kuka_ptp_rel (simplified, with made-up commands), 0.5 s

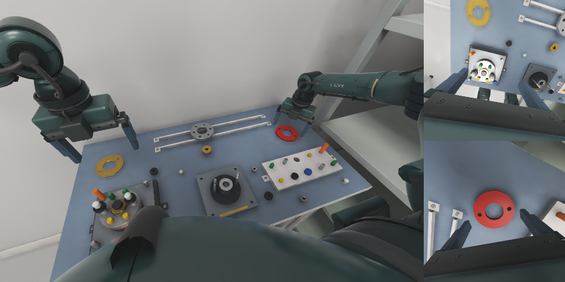R joints 89 61 -116 65 -78 66 -123, 493 -498 40, -1 1 -100, -82 -57 0, 108. L joints 99 39 -88 113 -80 95 -106, 401 124 240, 0 0 -100, 0 -100 0, 110. Torso joints 462. Base. Camera 104 -25 529, 64 -21 -74, -32 -95 0

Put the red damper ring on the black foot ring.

R: PTP_REL {A1 -0.55, A2 -0.65, A3 0.25, A4 -1.88, A5 0.62, A6 0.28, A7 -0.49}
L: PTP_REL {A1 -0.02, A2 -0.01, A3 -0.01, A4 -0.05, A5 -0.01, A6 0.00, A7 -0.05}
